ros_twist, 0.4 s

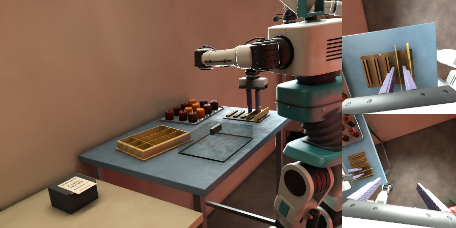R 447 -288 256, 0 0 -100, 0 -100 0, 128. L 409 -11 31, 0 0 -100, -90 -44 0, 26. Base. Camera -806 1012 508, 87 -41 -28, -45 -89 -10

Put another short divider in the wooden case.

right_twist: {linear: {x: 0.000, y: 0.000, z: 0.000}, angular: {x: 0.00, y: 0.00, z: 0.00}}
right_gripper: {position: 0.128}
left_twist: {linear: {x: 0.002, y: -0.001, z: -0.001}, angular: {x: -0.02, y: 0.00, z: 0.00}}
left_gripper: {position: 0.000}
cmd_vel: {linear: {x: 0.000, y: 0.000}, angular: {z: 0.000}}
